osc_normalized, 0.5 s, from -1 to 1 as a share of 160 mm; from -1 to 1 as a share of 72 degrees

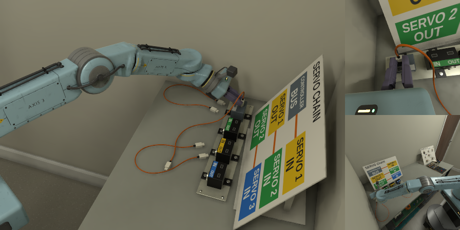R 848 -207 69, 40 -76 -51, -88 -47 0, 12. Camera 97 -732 855, 49 54 -69, 74 -68 -1

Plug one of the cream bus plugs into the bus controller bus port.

[0.004, -0.004, -0.056, 0.000, 0.000, 0.000, 1.00]
